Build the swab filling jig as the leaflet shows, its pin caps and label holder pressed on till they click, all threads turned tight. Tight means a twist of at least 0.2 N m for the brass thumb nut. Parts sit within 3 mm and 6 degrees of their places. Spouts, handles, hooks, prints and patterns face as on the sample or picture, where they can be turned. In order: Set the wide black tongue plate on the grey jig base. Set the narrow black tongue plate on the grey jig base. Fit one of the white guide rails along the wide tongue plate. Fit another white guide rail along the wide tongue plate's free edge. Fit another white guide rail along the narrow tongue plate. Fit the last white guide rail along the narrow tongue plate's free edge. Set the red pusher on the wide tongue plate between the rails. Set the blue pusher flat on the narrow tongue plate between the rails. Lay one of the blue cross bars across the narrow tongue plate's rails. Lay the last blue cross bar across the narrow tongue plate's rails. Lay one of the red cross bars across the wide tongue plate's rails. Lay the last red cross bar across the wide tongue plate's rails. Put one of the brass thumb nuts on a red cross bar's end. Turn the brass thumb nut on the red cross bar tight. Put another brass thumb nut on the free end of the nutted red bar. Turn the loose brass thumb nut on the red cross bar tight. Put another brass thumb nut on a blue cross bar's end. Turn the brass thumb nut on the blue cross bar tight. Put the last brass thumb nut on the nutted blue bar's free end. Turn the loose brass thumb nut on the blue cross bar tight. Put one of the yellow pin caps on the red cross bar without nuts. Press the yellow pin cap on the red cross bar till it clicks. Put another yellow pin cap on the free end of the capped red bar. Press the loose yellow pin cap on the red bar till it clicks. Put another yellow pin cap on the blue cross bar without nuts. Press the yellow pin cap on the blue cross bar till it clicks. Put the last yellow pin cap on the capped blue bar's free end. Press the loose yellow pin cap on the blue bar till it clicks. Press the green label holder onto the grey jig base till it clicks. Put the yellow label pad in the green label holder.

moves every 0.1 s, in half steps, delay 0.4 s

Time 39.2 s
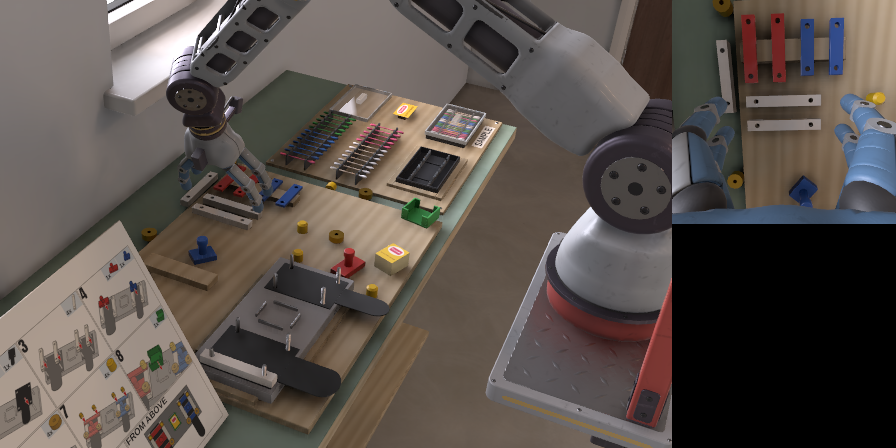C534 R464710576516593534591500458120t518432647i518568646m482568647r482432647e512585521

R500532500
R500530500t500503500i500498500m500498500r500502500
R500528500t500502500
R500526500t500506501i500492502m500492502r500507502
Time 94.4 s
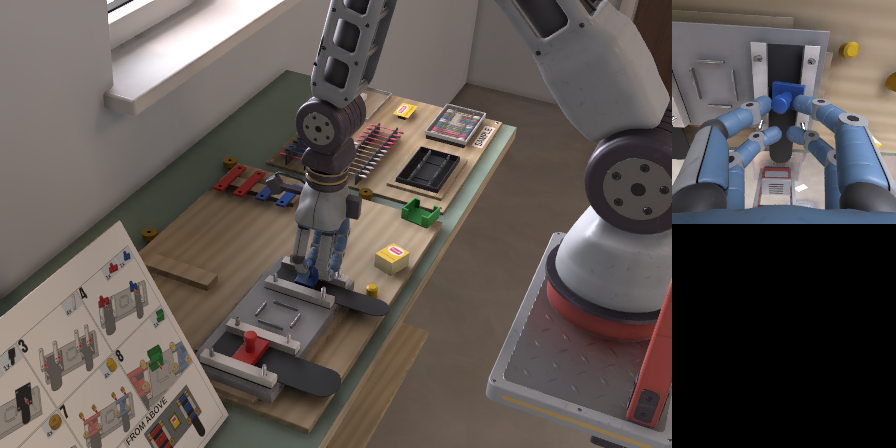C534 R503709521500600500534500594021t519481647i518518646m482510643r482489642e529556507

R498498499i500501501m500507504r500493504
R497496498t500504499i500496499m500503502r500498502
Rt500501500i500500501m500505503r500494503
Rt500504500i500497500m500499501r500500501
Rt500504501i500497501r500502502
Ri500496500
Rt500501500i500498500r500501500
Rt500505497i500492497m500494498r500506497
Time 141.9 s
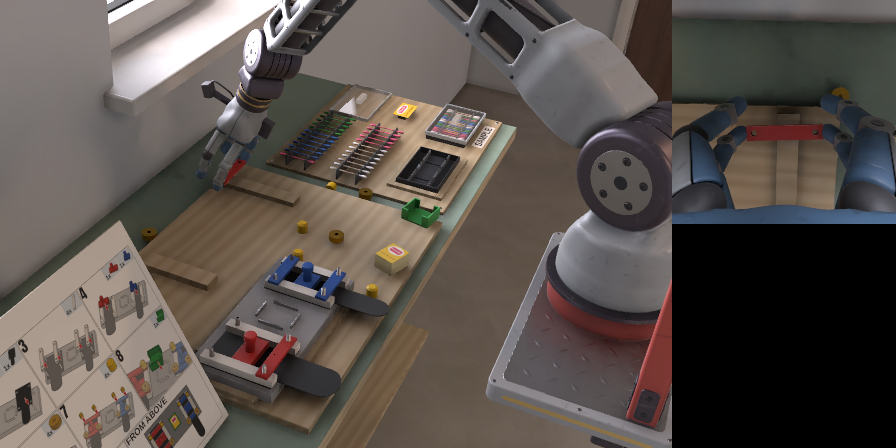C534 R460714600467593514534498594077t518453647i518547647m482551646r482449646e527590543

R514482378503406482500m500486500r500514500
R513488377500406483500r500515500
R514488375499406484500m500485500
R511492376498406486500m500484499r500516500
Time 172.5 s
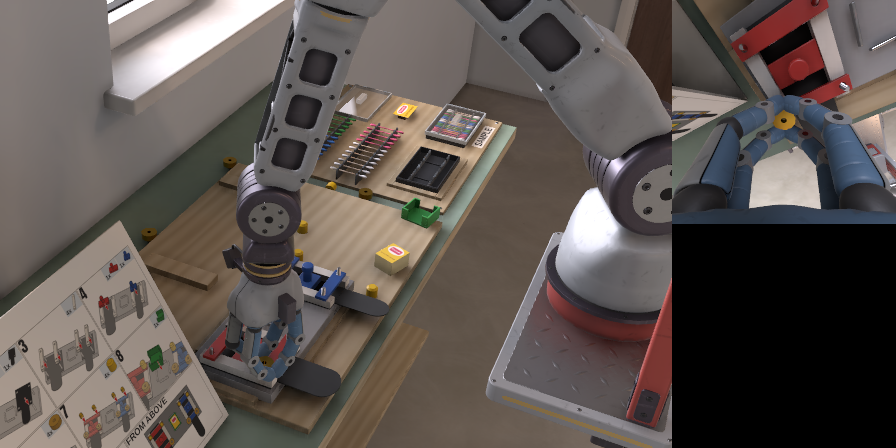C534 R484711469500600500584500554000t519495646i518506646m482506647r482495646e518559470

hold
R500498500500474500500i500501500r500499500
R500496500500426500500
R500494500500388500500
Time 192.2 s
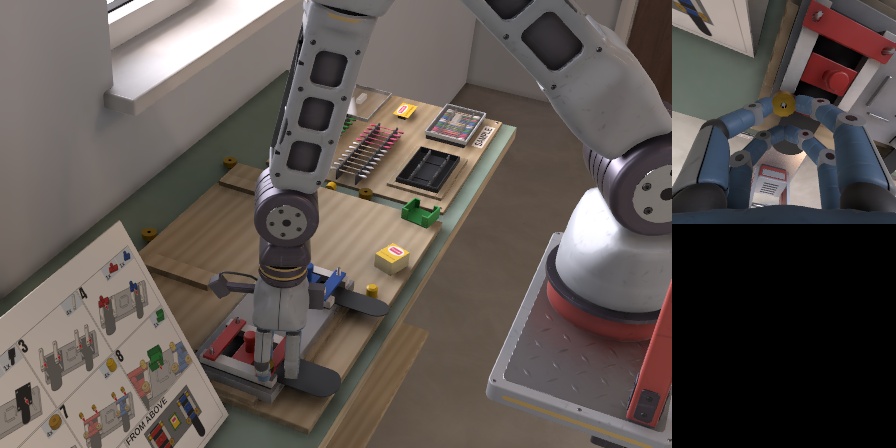C534 R489712468499600500507500600017t517484645i518517646m482505645r482495645e518558469

R500504497500530497500
R501504498500520497500t502528485i499459475
R501504498500516500500i499459475
R501504498500516500500i499460475
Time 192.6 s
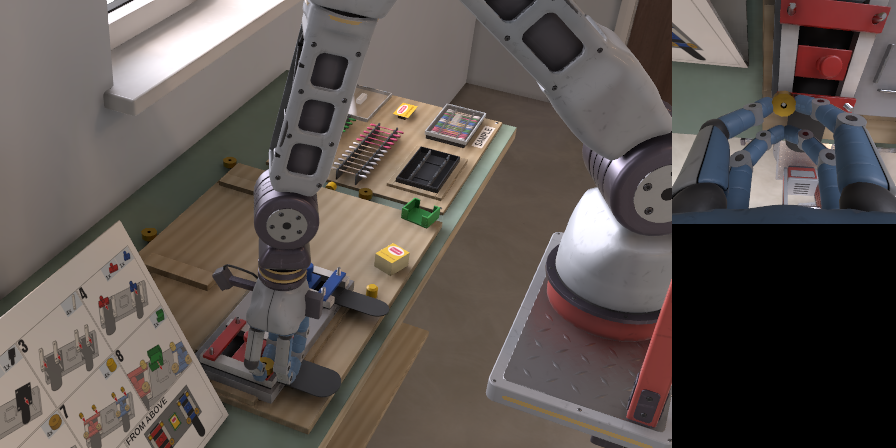C534 R488712467499600500534500594017t517484645i518517646m482505645r482495645e518559469

R500504500500514500500i499460475
R500504500498514499500t500528485i499459475
R500504500498514499500i499460475
R498504499501516498500i499460475
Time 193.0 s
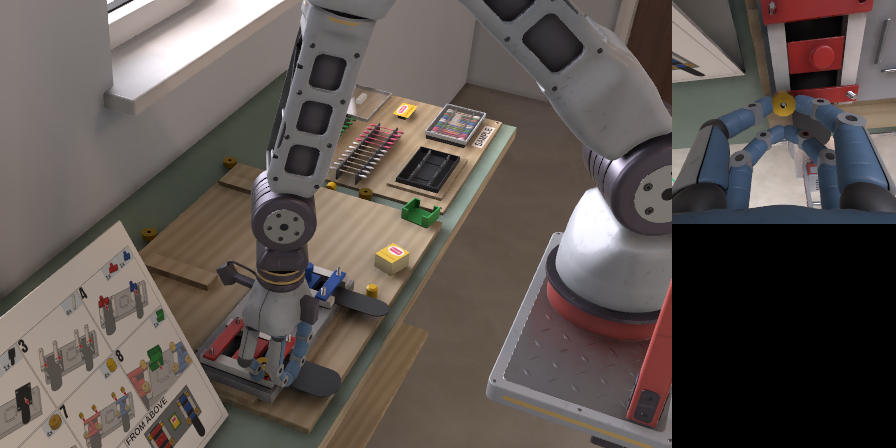C534 R488712466499600500550500587017t518484645i518517646m482505645r482495645e518559468

R500504497501516498500i499460475
R501504498500514500500i498460475
R500504500498514499500i498459475
R500504500498516499500i498460475
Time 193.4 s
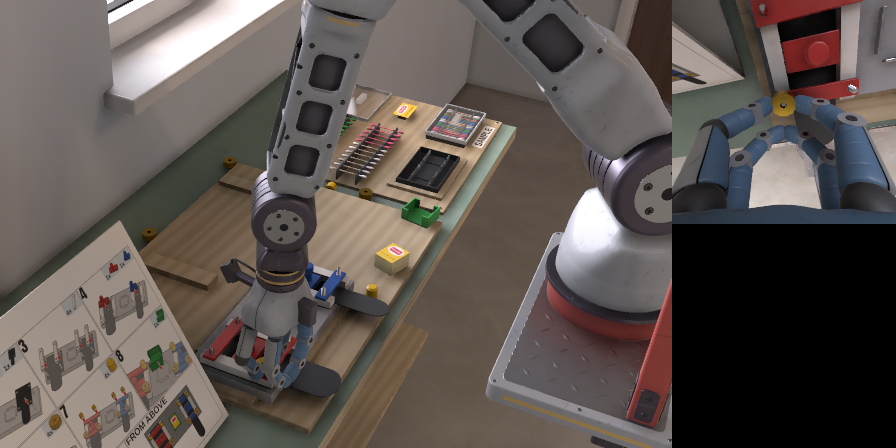C534 R488712466499600500558501582017t518483645i518517645m482505645r482495645e518559468

R498504499500526500500i498460475
R498504496500534500500i498460475
R498504496501530498500i498460475
R498504499500522497500i498460475
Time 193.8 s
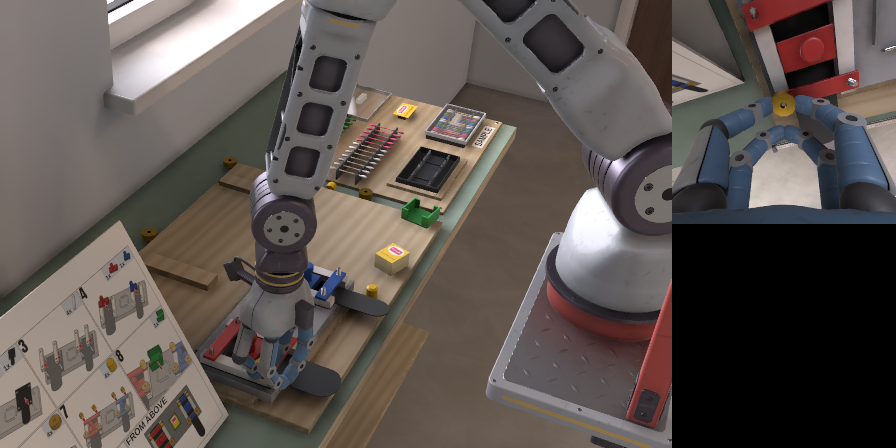C534 R488712466499600500565500576017t517483645i518517645m482505645r482495645e518559468

R500504500498516499500i498460475
R500504500500516500500t502528485i498460475
R500504500500516500500i498460475
R500500500500494500500i498460475
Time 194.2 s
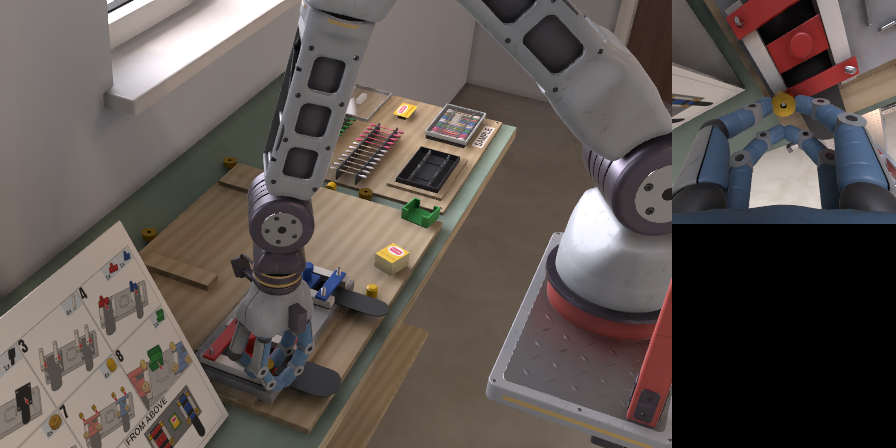C534 R487712465499600500578500562017t517484645i518517645m482505645r482495645e518559467

Ri498460475
Ri498459475
Ri498459475
Ri498459475
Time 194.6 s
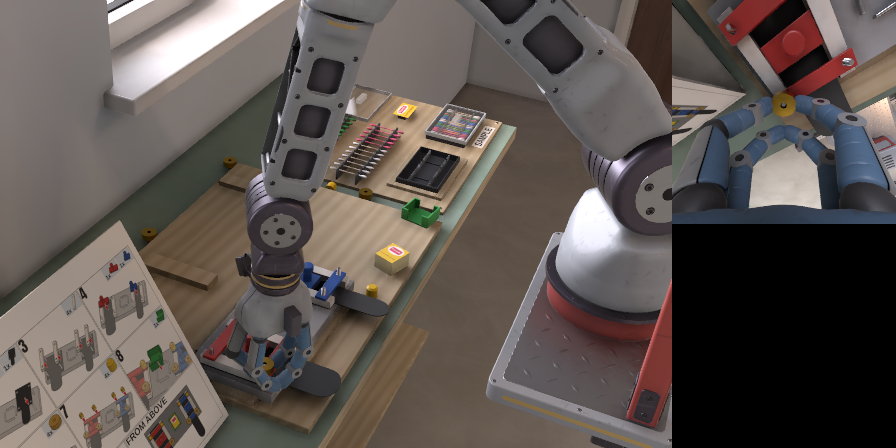C534 R487712465499600501584500554017t518484645i518517645m482505645r482495645e518559467

Rt500515494i499477490m500479488r500521488
R500498500t500501500i500499500m500499500r500501500
R500496500t500499500i500501500m500501500r500499500
R500496500
R500496500t500500499m500500499r500500499
R500496500t500500499i500500499r500500499
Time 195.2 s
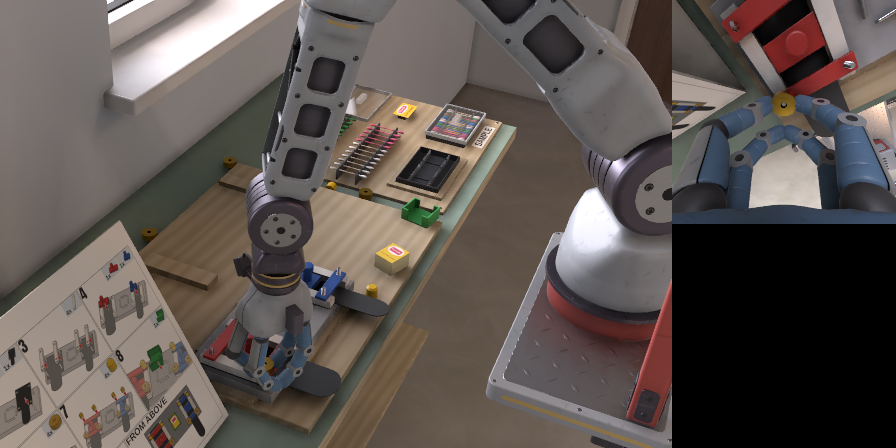C534 R487712465499600500581500558018t518483646i518517646m482505645r482495645e518559467

R500496500t500496500i500503500m500504500r500496500
Rt500491501i500507500m500511501r500490501
Ri500507500m500515501r500486501
Rt500496501i500503501r500488501
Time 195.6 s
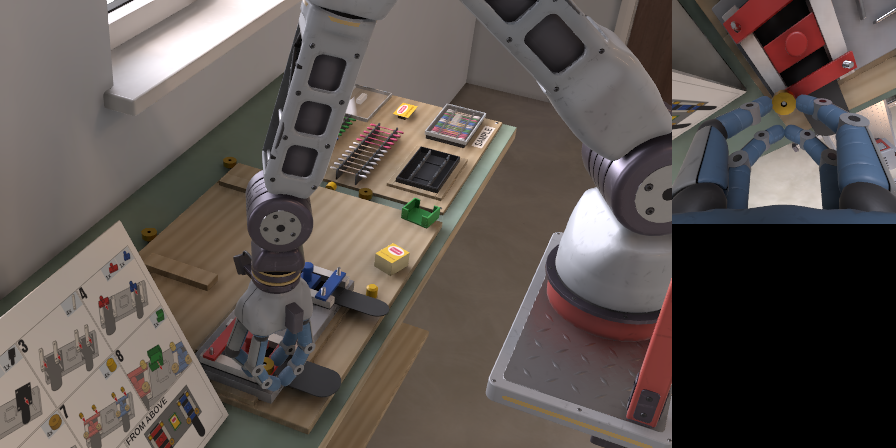C534 R487711465499600500581500558022t518481646i518520646m482507645r482493646e518558467

Rt500501500r500492500
R500492503i500498500
R501474506498498499500t500503500i500497500
R504466521498492499500t500501500i500499500m500503500r500498500
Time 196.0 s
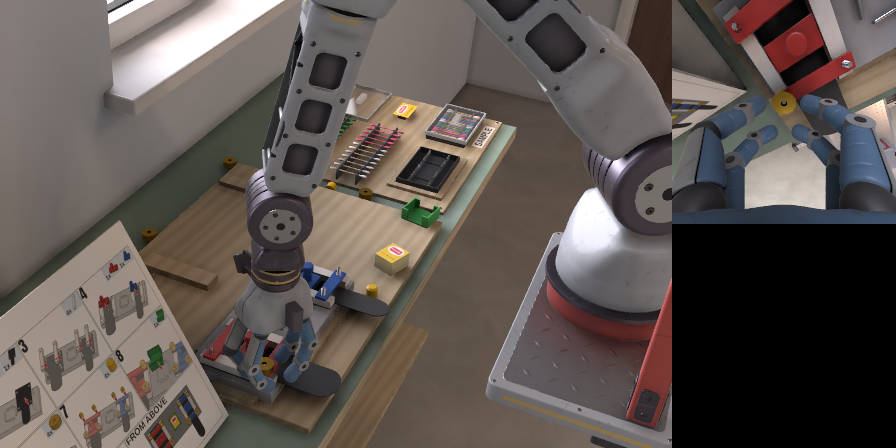C534 R487710465499600500581500558037t518473646i518526646m482518646r482482646e519558467

R512470544497480498500r500498500
R520480573495466496500i500501500
R526484599492456497500
R530488613491448498500
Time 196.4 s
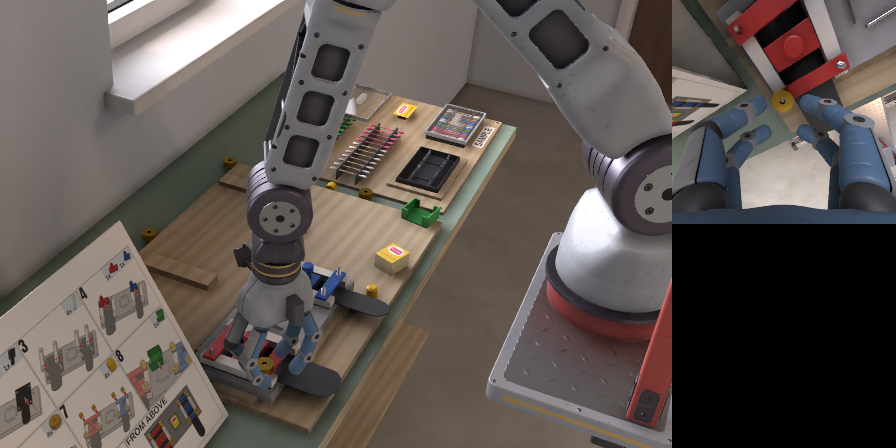C534 R487707466500600500581500559033t518475646i518524647m482523646r482477646e520556468

R533492620490446500500
R533494620489444502500
R533496620489444504500
R531498618490444507500
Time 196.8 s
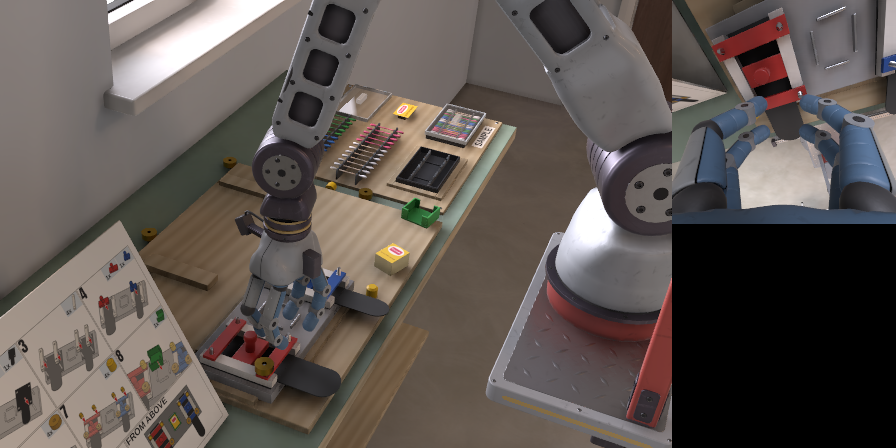C534 R491703482502600495564502577033t518475646i518525647m482525646r482475646e525552478

R531500618490446507500
R533502620490446510500
R533502620490444513500
R531504618491444516500
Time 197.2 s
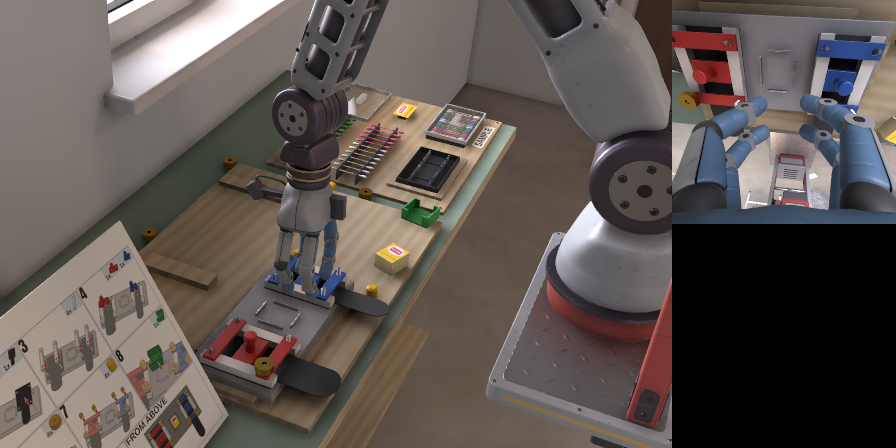C534 R498701507503599488530511595034t518475646i518525647m482525646r482475646e530552497

R531506618491446516500
R533506620491448518500
R533508620493448520500
R531508618494446521500
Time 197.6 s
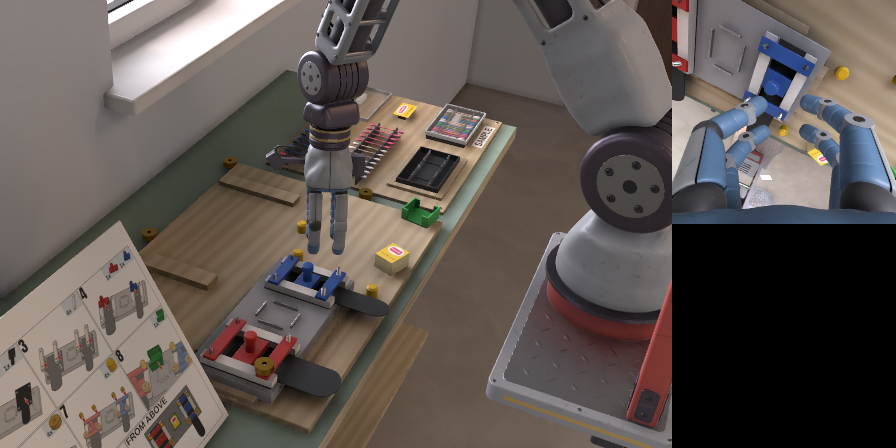C534 R505702531501598481490519598034t518475646i518525647m482525646r482475646e536554515

R531512618496446522500
R532514617496448525500
R532518617498450526500
R530522613501452526500
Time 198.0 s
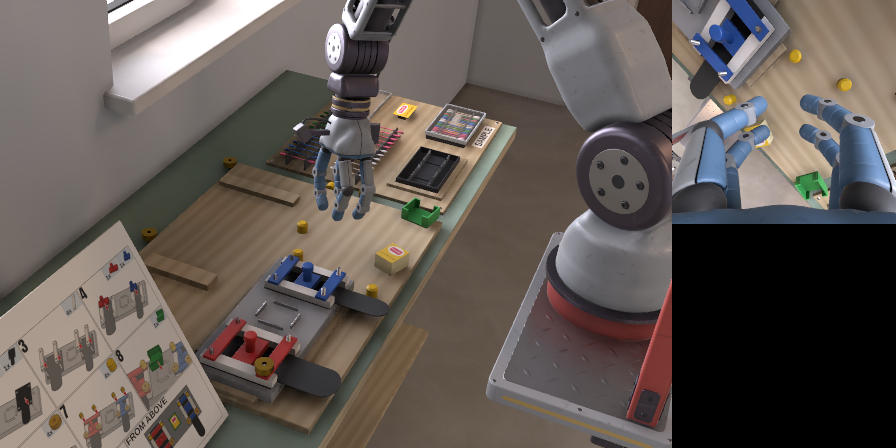C534 R512703556495596474453521586034t518475646i518525647m482525646r482475646e544560532

R528528606502456524500
R524532585500464520500
R517536558500476513500
R509528532502486507500
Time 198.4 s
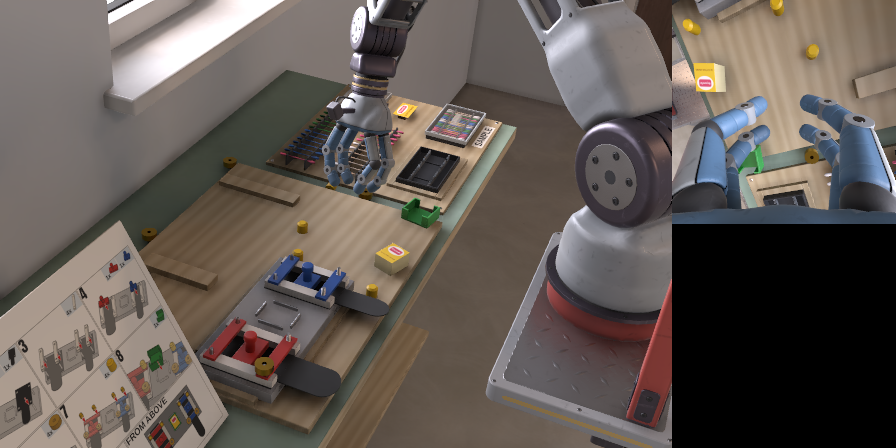C534 R518706580489594469422512562034t518475646i518525647m482525646r482475646e552570547

R503514512
hold
R498500499500500500500
hold
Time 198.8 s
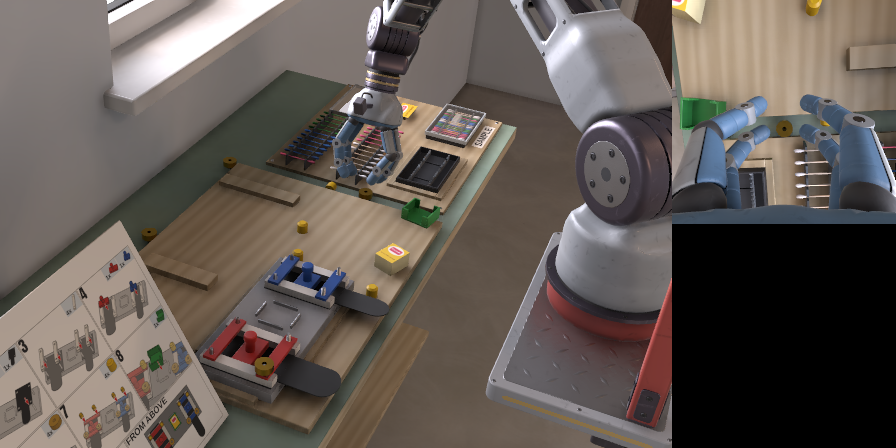C534 R523713596485593466410501543034t518475646i518525647m482525646r482475646e557582559

hold
R501510498
R504522498
R504530498
R501532498t500501500i500498500m500499500r500501500
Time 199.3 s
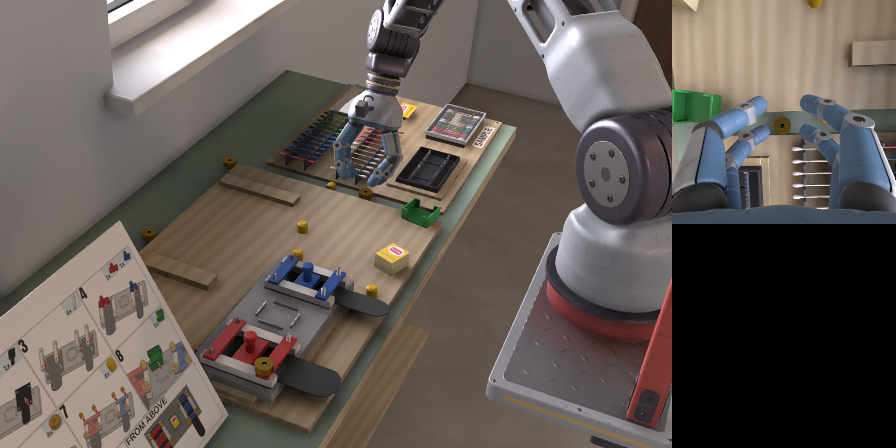C534 R523714596485593466409500542034t518475646i518525647m482525646r482475646e557584560

R500530500i500499500
R500526500t500504499i500493498m500494499r500506499
R500516500t500501500i500498500m500499500r500501500
hold
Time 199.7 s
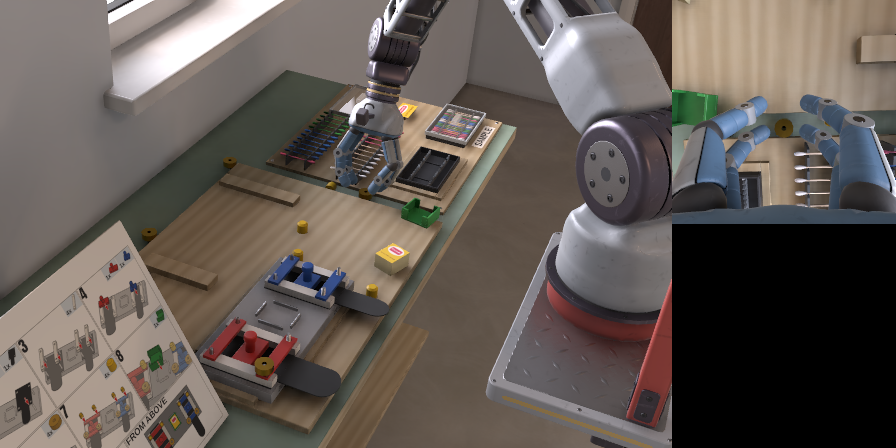C534 R523718596485593466409500542034t518475646i518525647m482525646r482475646e557586561

Rt500505499i500493498m500494498r500507498
Rt500501500i500499500m500500501r500501500
Rt500503501i500497501m500497501r500503501
Rt500503501i500498501m500502501r500498501
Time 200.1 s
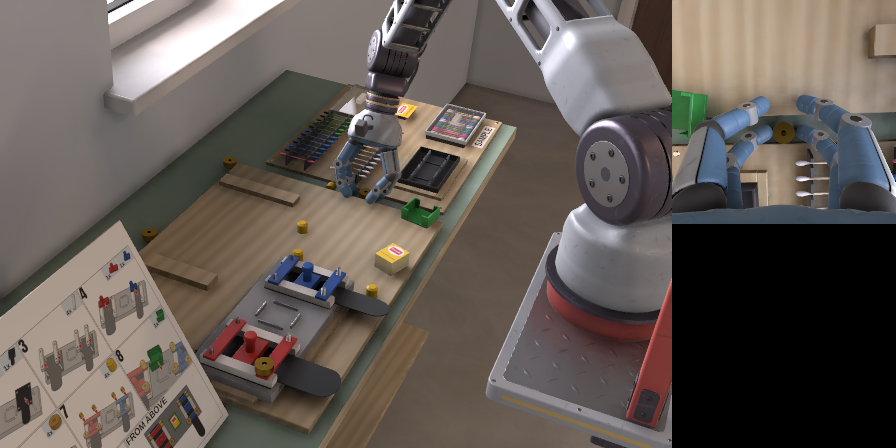C534 R523723596485593466409500542027t518478646i518521646m482522646r482478646e556590563

Rt500504500i500496500
Rt500501499i500498499m500498499r500502499
Rt500505498i500493497m500490497r500510497
Rt500501500i500499500m500499500r500501500
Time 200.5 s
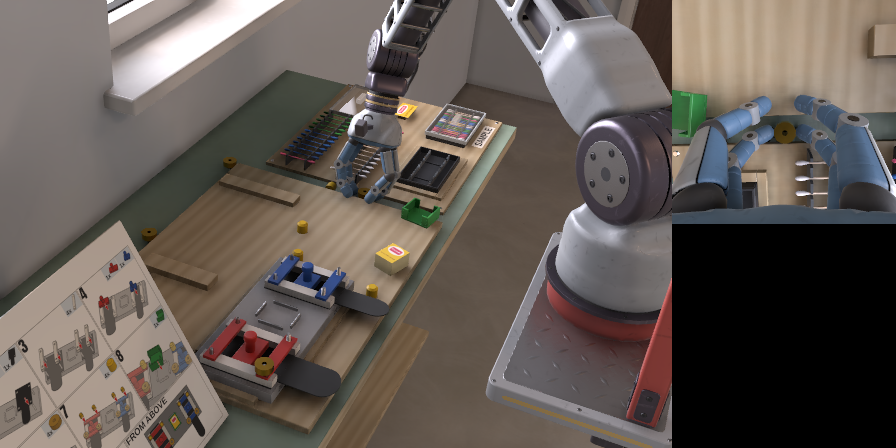C534 R523722596485593466409500542022t518480647i518519647m482521647r482480646e556590563

Ri500499500m500499500r500501500
Rt500503498i500494498m500492497r500508497
Rt500509496i500486494m500484494r500516494
Rt500511496i500484493m500481493r500518493
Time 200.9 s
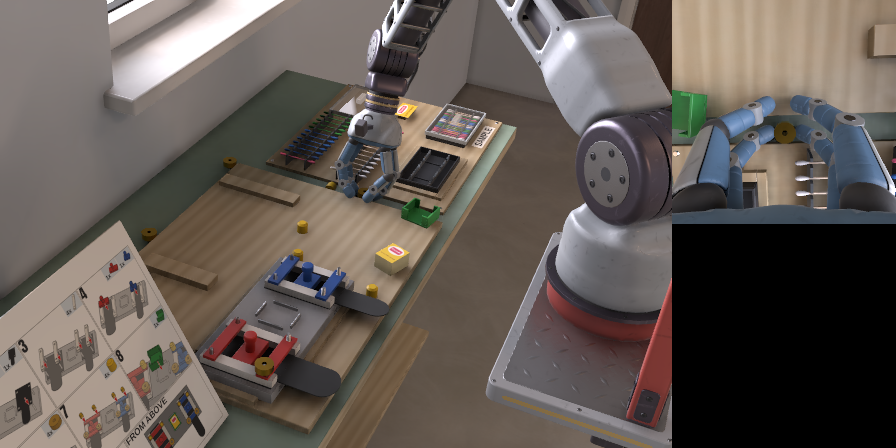C534 R523722596485593466409500542012t518485645i518513645m482519646r482482646e556590563

Rt500507497i500490495
Rt500501499i500498499m500487495r500513495
Rt500494502i500507503m500497499r500503499
Ri500508504m500498500r500502500
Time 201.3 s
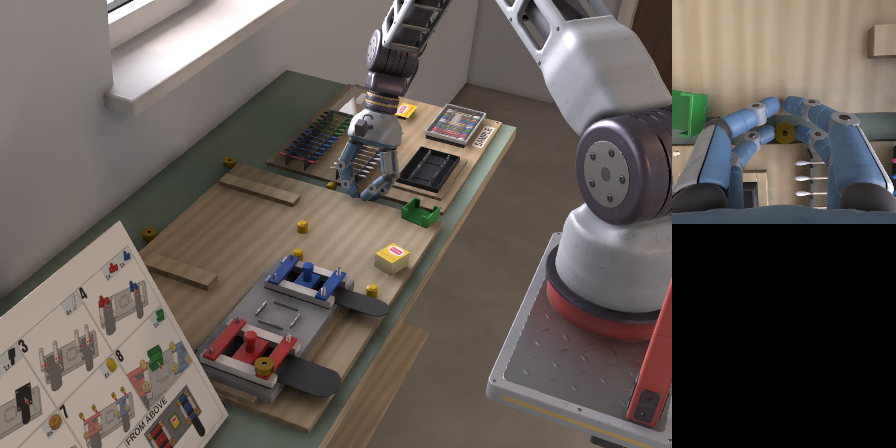C534 R523722596485593466409500542000t518490643i518505642m482518645r482483645e556590563

Rt500497502i500504502m500495499r500505499
Rt500505498i500494497m500487495r500513495
Rt500510496i500487494m500482493r500518493
Rm500482493
Rt500504498i500493497
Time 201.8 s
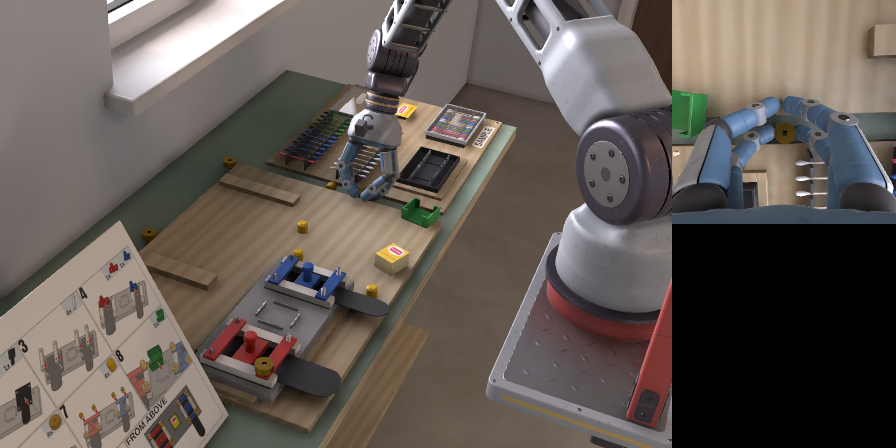C534 R523723596485593466409500542005t518487645i518508644m482519646r482482646e556590563

Rt500498501i500503501m500492497r500508497
Rt500494503i500508504m500498500r500502500
Rt500494502i500508503
Rt500498500i500503501m500494498r500505498
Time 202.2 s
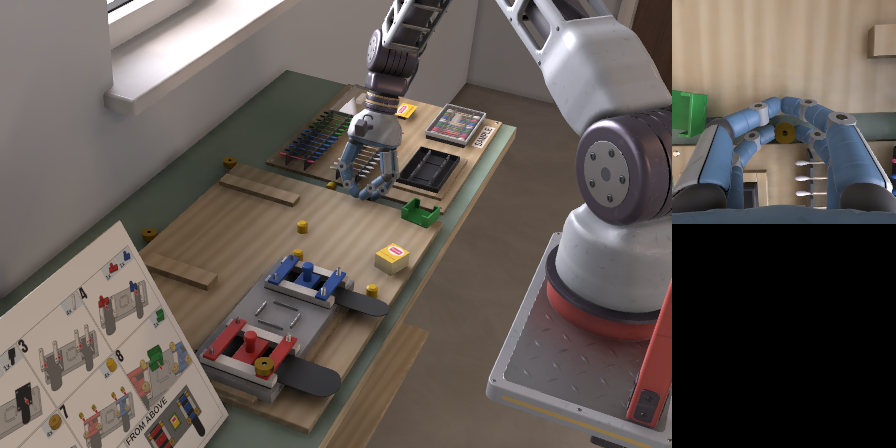C534 R523722596485593466409500542000t518492643i518503642m482518646r482483645e556590563

Rt500506497i500492496m500486495r500513495
Rt500510496i500487494m500482493r500518493
Rm500482493
Rt500504498r500517493
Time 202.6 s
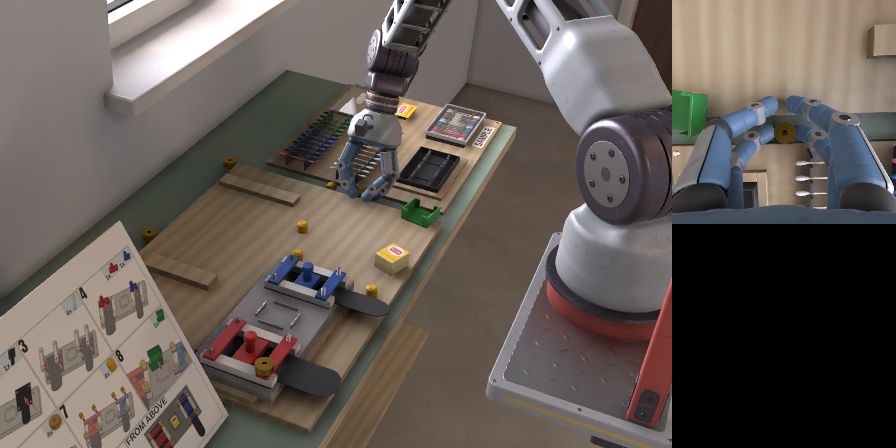C534 R523722596485593466409500542008t518486645i518510645m482519646r482482646e556590563

Rt500498501i500502501m500492497r500508497
Rt500493503i500509504m500498500r500502500
hold
Rt500498500i500503501m500494498r500505498
Rt500506497i500492496m500486495r500513495
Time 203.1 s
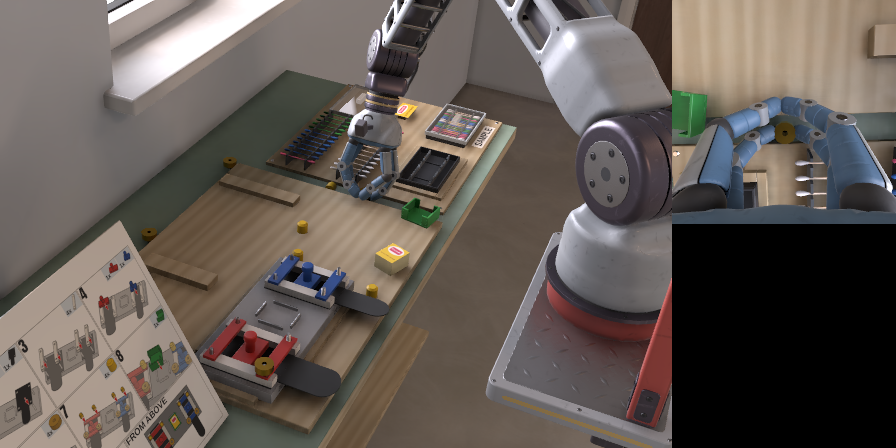C534 R523723596485593466409500542000t518491643i518504642m482518646r482483645e556590563

Rt500510496i500486493m500482493r500518493
Rm500482493
Ri500493497r500517493
Rt500498501i500502501m500492497r500508497
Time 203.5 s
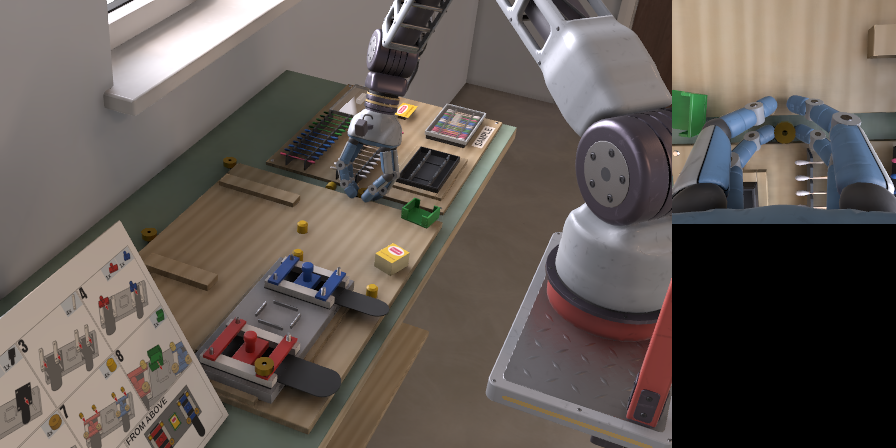C534 R523722596485593466409500542008t518486645i518510645m482519646r482482646e556590563

Rt500494503i500508504m500498500r500502500
Rt500494502i500508503m500498499
Rt500498500i500503501m500494498r500505498
Rt500506497i500492496m500487495r500513495
Rt500510496i500486494m500482493r500518493
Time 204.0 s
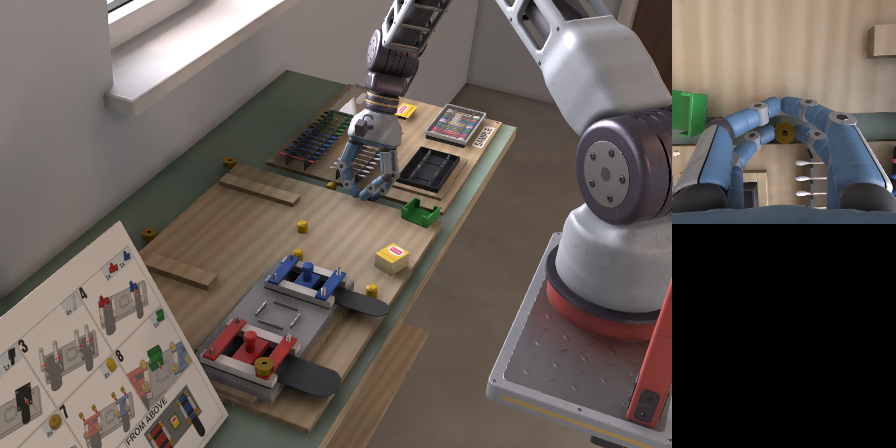C534 R523722596485593466409500542000t518490644i518505642m482518646r482483646e556590563

Ri500489495
Rt500504498r500517493
Rt500498501i500503501m500492497r500508497
Rt500493503i500509504m500498500r500502500
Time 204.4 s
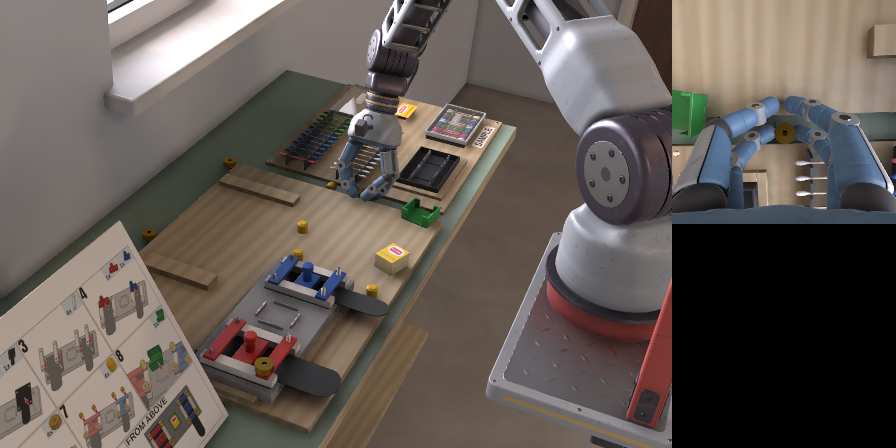C534 R523722596485593466409500542000t518490643i518506642m482518646r482483646e556590563

Rt500494502
Rt500498500i500503501m500494498r500505498
Rt500506497i500492496m500486495r500513495
Rt500510496i500486493m500482493r500518493
hold
